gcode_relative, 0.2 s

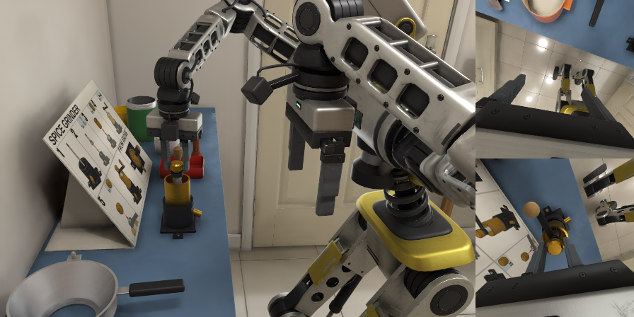R 446 -124 158, 0 0 -100, -94 33 0, 33. L 283 272 320, 0 0 -100, 0 -100 0, 110. Base. Camera 466 743 589, -16 -89 -43, -99 17 2

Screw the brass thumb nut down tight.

T1 G91 G1 X0.0 Y0.0 Z0.0 A0.0 B0.0 C0.6 S43.0
